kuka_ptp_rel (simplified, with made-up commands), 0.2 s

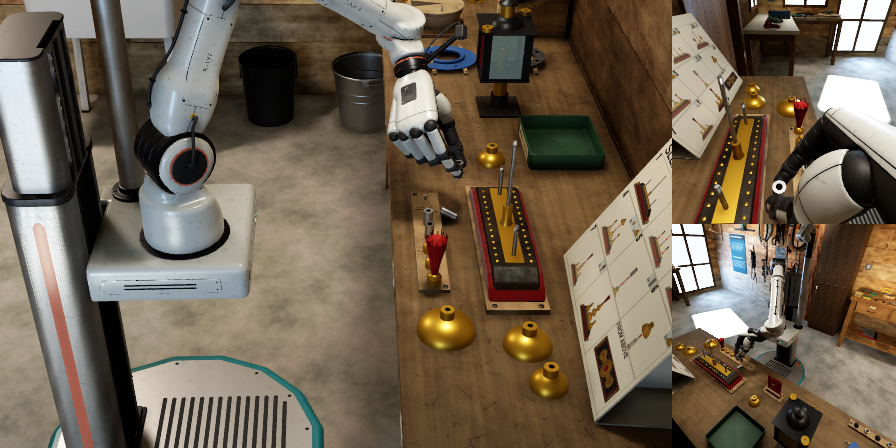R joints -32 16 109 -73 91 147, 582 84 119, 51 -18 -84, -35 -94 -2, 2, tips 22 48 176, 23 81 178, 9 62 91, -14 59 81, -31 59 73. Torso joints 440. Base. Camera 326 -1452 1040, 1 82 -57, 100 -2 -1

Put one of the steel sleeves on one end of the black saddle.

PTP_REL {A1 2.01, A2 -2.68, A3 0.50, A4 -1.26, A5 -6.14, A6 -4.74}
GRIP(0.0)
SET_middle({middle_x 0.1, middle_y 1.0, middle_z -1.0})
SET_ring({ring_x -0.9, ring_y 1.4, ring_z -0.7})
